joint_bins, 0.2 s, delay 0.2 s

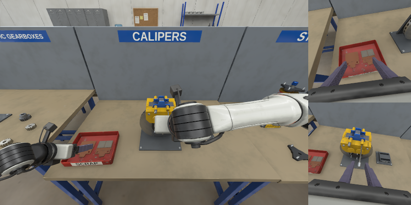R joints 92 29 -89 128 -128 98 98, 474 -80 1035, 67 -2 -74, -4 -100 0, 39. L joints 33 78 -54 123 -142 51 55, 496 349 885, 64 -3 -77, -4 -100 0, 98. Torso joints 385. Base. Camera 158 -3 1372, 82 -3 -57, -3 -100 0

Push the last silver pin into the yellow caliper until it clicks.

127 128 127 128 125 128 129 79 129 129 129 129 131 129 127 196 125 128 128 128
